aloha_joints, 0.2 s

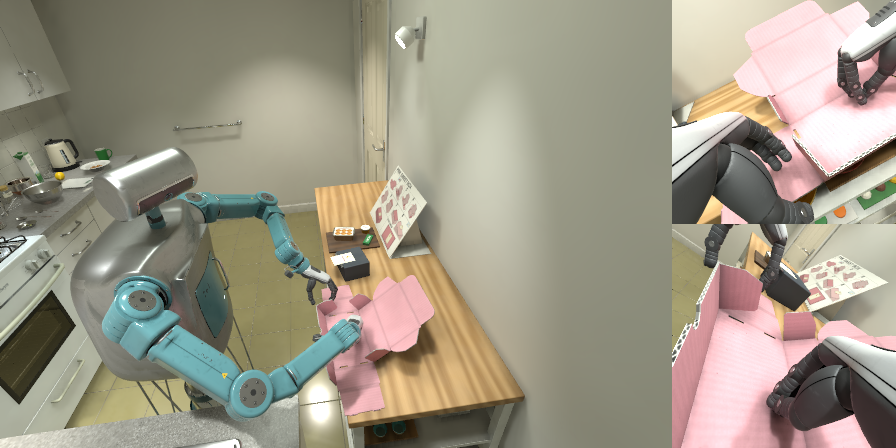R joints 55 27 -63 73 80 -45 -34, 544 -69 16, 5 15 -99, 46 88 16, 0, tips 13 48 122, 21 48 124, 5 48 123. L joints 69 42 -93 116 27 -62 98, 455 95 49, -2 -30 -95, -100 -4 3, 50, tips 15 -14 124, 22 -79 125, 4 -79 126. Torso joints 362. Base. Camera 454 -798 911, 7 85 -52, 99 -12 -6
[1.199, 0.740, -1.630, 2.026, 0.467, -1.075, 1.702, 0.52, 0.015, -0.014, 0.124, 0.022, -0.079, 0.125, 0.004, -0.079, 0.126, 0.956, 0.467, -1.102, 1.278, 1.395, -0.783, -0.596, 0.00, 0.013, 0.048, 0.122, 0.021, 0.048, 0.124, 0.005, 0.048, 0.123, 0.362, 0.000, 0.000, 0.000]

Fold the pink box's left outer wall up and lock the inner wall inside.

[1.200, 0.741, -1.629, 2.029, 0.460, -1.091, 1.705, 0.54, 0.015, -0.012, 0.124, 0.021, -0.082, 0.125, 0.004, -0.082, 0.126, 0.945, 0.454, -1.110, 1.244, 1.402, -0.782, -0.622, 0.00, 0.020, 0.080, 0.101, 0.019, 0.025, 0.110, 0.005, 0.037, 0.117, 0.361, 0.000, 0.000, 0.000]
